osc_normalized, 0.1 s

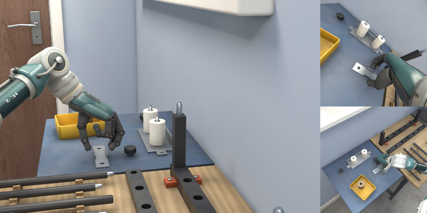R 380 -369 832, -1 0 -100, 94 -35 -1, 40, tips 15 20 125, 24 74 125, 6 74 125, -10 40 66, -22 39 60. Base. Camera 10 -1204 1197, 52 80 -29, 84 -54 0

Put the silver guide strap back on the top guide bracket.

[0.001, -0.002, -0.038, 0.000, 0.000, 0.000, 0.17, 0.000, 0.000, 0.000, 0.000, 0.000, 0.000, 0.000, 0.000, 0.000, 0.000, 0.000, 0.000, 0.000, 0.000, 0.000, 0.000, 0.000, 0.000]
